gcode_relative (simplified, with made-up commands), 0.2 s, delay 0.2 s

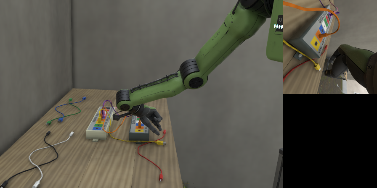R 245 -492 65, -57 36 -74, -56 -82 4, 17, tips 15 25 125, 15 69 126, 7 44 74, -10 40 66. Base. Camera 674 566 543, -30 -92 -27, -95 30 4

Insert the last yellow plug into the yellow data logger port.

G91 G1 X-0.6 Y0.4 Z-15.2 A-0.2 B-2.0 C1.7 S16.6
